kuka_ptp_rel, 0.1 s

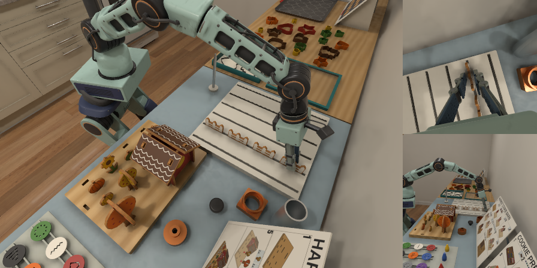R joints 30 57 20 59 -23 47 14, 726 -258 55, 31 -12 -94, -38 -92 0, 22. Torso joints 335. Base. Camera 512 -628 609, -12 60 -79, 98 21 0

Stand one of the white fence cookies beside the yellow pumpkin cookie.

PTP_REL {A1 -0.05, A2 0.16, A3 -0.04, A4 -0.15, A5 -0.01, A6 -0.03, A7 0.00}
